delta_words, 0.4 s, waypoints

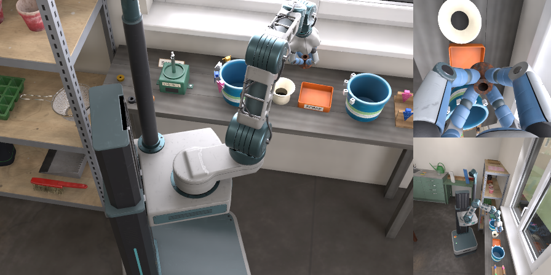R 331 1285 1360, 19 95 23, 78 -29 55, 19, tips 0 -18 156, 19 0 156, 0 21 157, -19 0 157. Base. Camera 1494, -1 79 62, 100 1 0

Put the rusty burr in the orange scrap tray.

R right 65 down 82 near 9 tipnear 12 tipleft 10 close 14t500530480i455501462m500453459r546500461 B500500500
